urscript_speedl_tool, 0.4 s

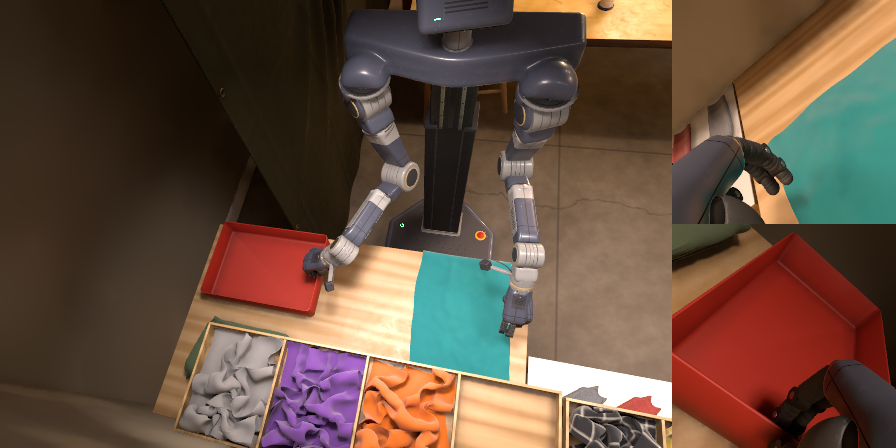R -285 1374 515, 1 100 0, -98 1 22, 0, tips 15 41 123, 24 52 125, 6 53 124, -10 43 56, -22 42 51. L 278 1363 341, -1 100 -2, 22 2 98, 60, tips 15 -10 125, 24 -85 125, 6 -84 125, -10 -40 66, -22 -39 59. Base. Camera 1436, -15 88 45, 99 16 0

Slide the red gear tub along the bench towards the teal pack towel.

speedl(in_tool([0.018, -0.065, 0.000, 0.00, 0.00, 0.00]), a=5) # right
rq_move(255) # right
set_thumb([0.000, 0.000, 0.000]) # right
set_index([0.000, 0.000, 0.000]) # right
set_middle([0.000, 0.000, 0.000]) # right
set_ring([0.000, 0.000, 0.000]) # right
set_little([0.000, 0.000, 0.000]) # right
speedl(in_tool([0.000, 0.000, 0.000, 0.00, 0.00, 0.00]), a=5) # left
rq_move(97) # left
set_thumb([0.000, 0.000, 0.000]) # left
set_index([0.000, 0.000, 0.000]) # left
set_middle([0.000, 0.000, 0.000]) # left
set_ring([0.000, 0.000, 0.000]) # left
set_little([0.000, 0.000, 0.000]) # left
set_base([0.000, 0.000, 0.000])
